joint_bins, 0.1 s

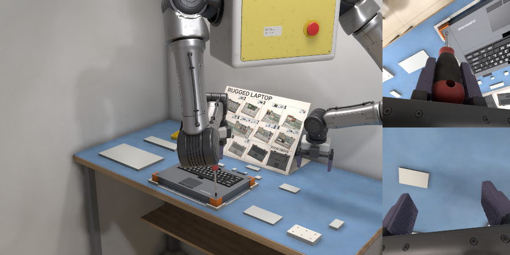R joints -31 34 -25 114 2 -69 77, 172 -282 120, 14 -11 -98, -62 -79 0, 94. L joints -23 3 -30 120 -9 -99 108, 204 82 201, 0 0 -100, 98 -18 -1, 31. Torso joints 653. Base. Camera -1161 608 829, 89 -29 -34, -31 -95 -1

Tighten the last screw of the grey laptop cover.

128 128 128 128 128 128 128 255 130 131 125 127 130 129 121 60 128 128 128 128
